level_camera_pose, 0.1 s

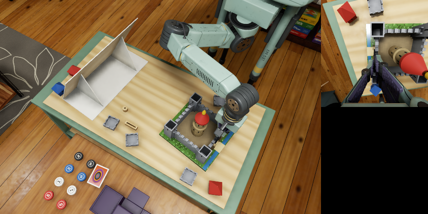R 231 827 342, 0 100 0, -75 0 66, 3. Base. Camera 985, 0 88 48, 100 0 0
R558707336500600500425500566003 B500500500

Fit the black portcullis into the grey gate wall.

R558708336500600500425500566000
